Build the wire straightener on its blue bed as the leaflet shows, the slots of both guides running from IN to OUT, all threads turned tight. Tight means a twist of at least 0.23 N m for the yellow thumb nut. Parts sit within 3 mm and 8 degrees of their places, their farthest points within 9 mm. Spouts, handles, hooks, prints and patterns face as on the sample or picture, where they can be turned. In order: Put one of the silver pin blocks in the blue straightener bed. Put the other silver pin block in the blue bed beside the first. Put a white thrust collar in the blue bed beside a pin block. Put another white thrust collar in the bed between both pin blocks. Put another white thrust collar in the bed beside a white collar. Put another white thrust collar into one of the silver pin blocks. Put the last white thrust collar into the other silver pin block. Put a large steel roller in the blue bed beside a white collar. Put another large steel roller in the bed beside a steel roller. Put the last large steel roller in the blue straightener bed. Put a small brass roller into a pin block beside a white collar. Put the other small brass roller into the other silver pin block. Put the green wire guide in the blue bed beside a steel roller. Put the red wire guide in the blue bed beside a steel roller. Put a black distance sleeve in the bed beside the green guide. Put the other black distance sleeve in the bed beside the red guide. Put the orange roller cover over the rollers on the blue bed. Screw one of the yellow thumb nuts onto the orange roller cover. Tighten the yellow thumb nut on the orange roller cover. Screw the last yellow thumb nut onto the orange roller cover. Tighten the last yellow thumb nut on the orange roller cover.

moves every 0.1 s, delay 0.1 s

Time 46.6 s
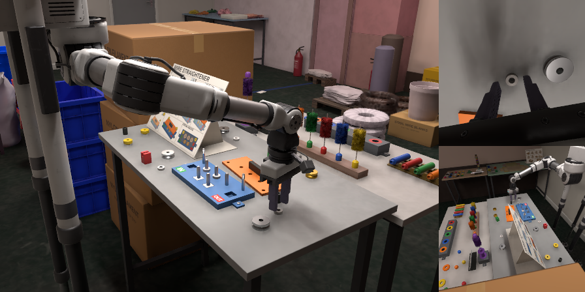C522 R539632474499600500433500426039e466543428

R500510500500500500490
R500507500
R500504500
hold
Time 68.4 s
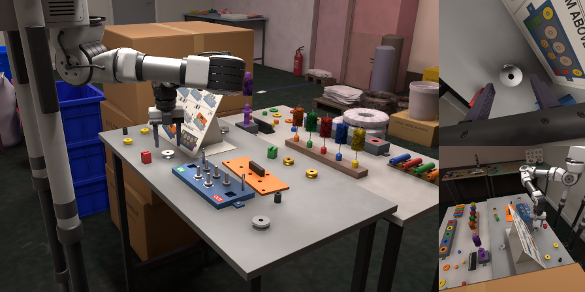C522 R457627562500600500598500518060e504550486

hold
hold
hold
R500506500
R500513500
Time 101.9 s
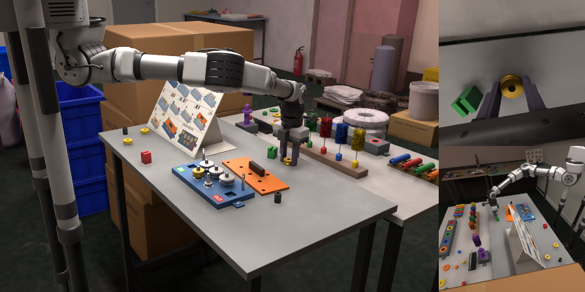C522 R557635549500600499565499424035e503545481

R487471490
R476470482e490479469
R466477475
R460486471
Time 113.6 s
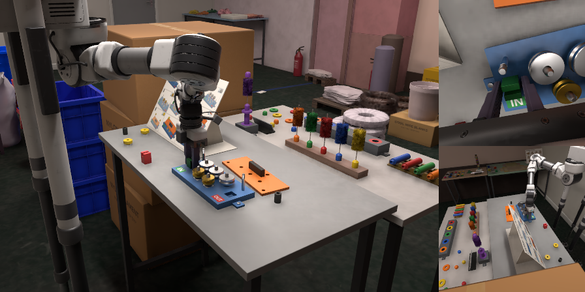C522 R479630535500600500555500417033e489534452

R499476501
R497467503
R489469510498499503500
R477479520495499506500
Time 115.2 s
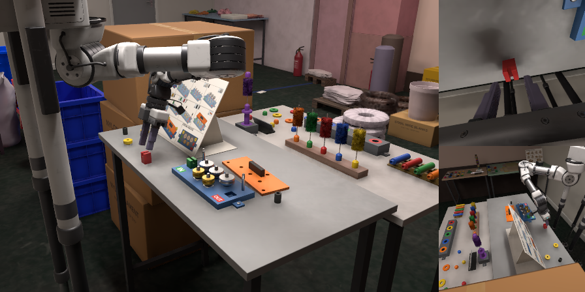C522 R441622551473594479560499420041e505539491

R500509500
R500518500500499500500
R500521500
R500519500500500500490
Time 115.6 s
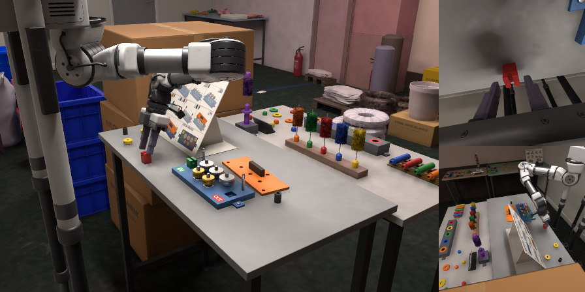C522 R441628551473594478561499421041e505542492

R500513500
R500507501501500500460
hold
R500500500500500500500
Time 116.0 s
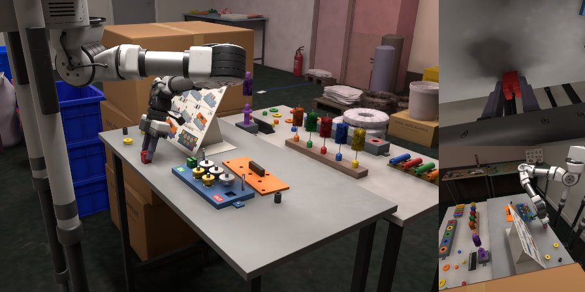C522 R440631551473594479561500420025e505544493

hold
R501499500
R501490499500499500500
R502479498500498500500
R509469493501495499500e497481483
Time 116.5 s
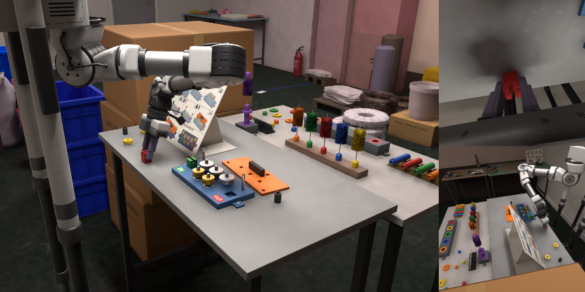C522 R441629551473594479561500421024e505541492

R518466486502490499500e494475471
R529472478503483499500
R537481472503478498500
R543488469503475498500
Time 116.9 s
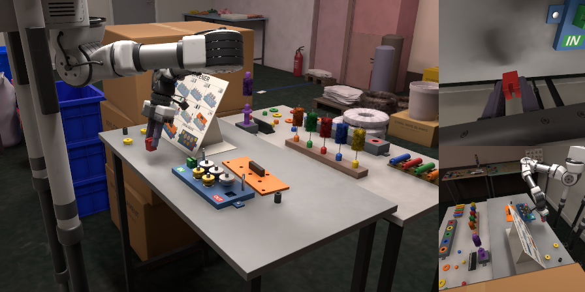C522 R450616544479595478575501434024e501531477

R545492467503474498500
R545494467502474498500
R545494467501473498500
R545494467500473498500
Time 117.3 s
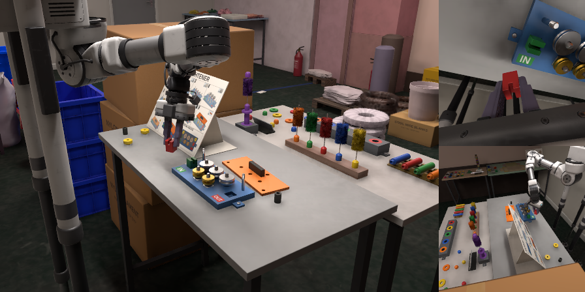C522 R469613530490596476594501465024e491524458

R544494467500473498500
R543494465499473498500
R541493462498473498500
R539493460497473499500e469499467
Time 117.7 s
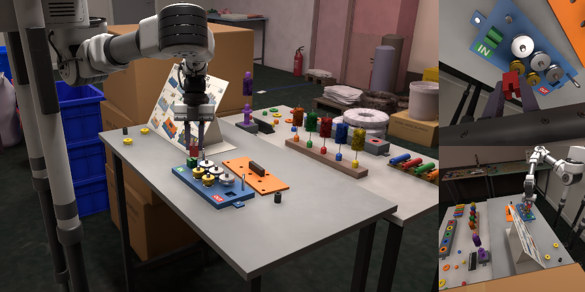C522 R487610515502596474600499504024e478517445

R537494459496473499500e469508466
R535499460496474499500e471505472
R532506463496476499500e476499481
R525518471496482499500e487504489
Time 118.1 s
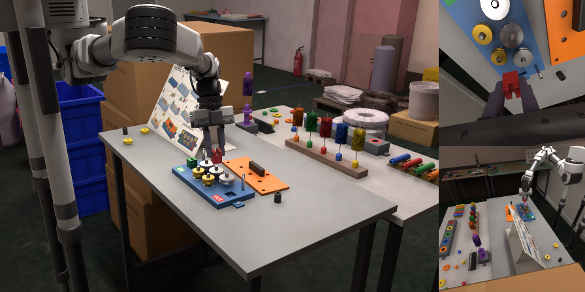C522 R502609498514595472591499541024e466519433

R517528480497487499500e497512494
R509527490498493500500e503515497
R503520497e505512499
R500511500
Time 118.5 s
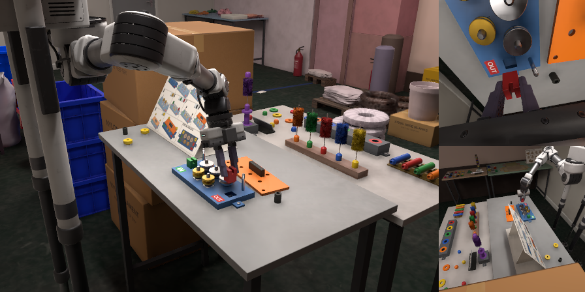C522 R509619490519594471584501555024e466524432

hold
hold
hold
R500506501
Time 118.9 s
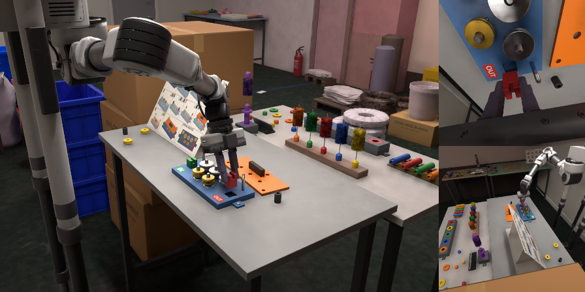C522 R509621490519594471584501555024e466525432

R500513501
R500515500
R500514500
R500510500
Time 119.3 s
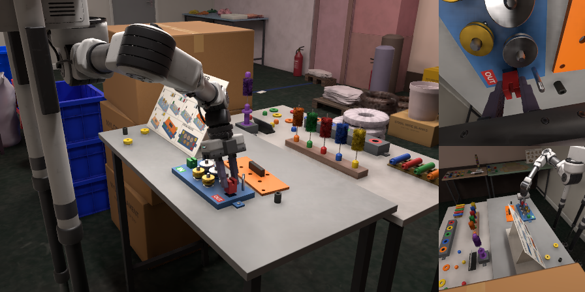C522 R509626490519594471584501555024e468528432

R500507500
R500507500
R500508500
hold
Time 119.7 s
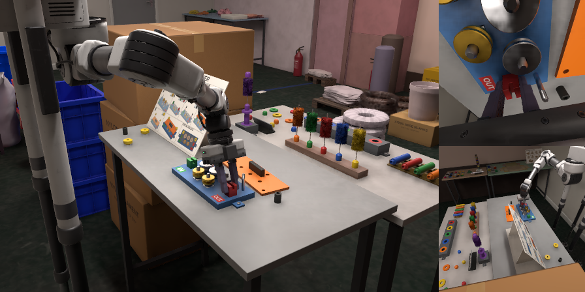C522 R509630490519594471584501555024e469531432

R500502500
hold
hold
R500501500500500500510
R500501500500500500508
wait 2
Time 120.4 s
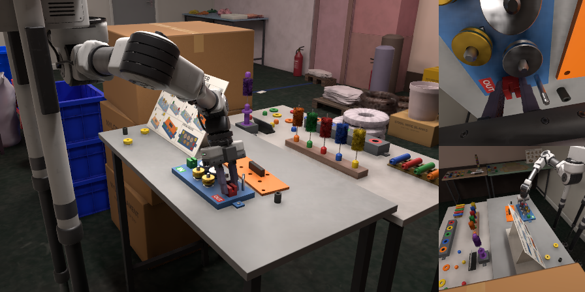C522 R509630490519594471584500555035e469531432

hold
hold
R500494500
R500484500
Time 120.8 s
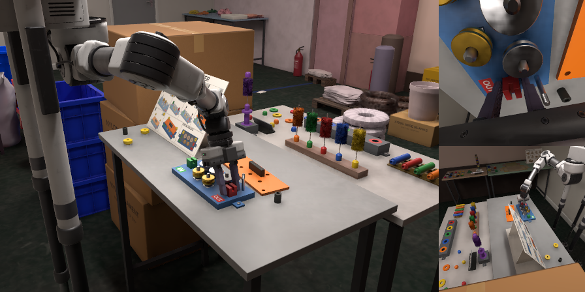C522 R509629490519594471584500555032e469530432

R496474505500498500500
R489469515500496502500
R482474527500493503500
R475486538501490504500
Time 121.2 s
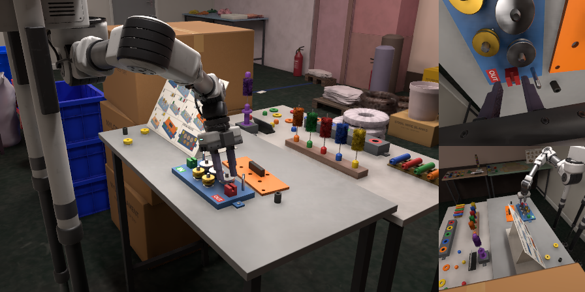C522 R505618497519594472580502560032e469523434

R471496544501488505500e526506522
R469500547501487506500e531511527
R469501547500487506500e535512534
R469501547501488505500
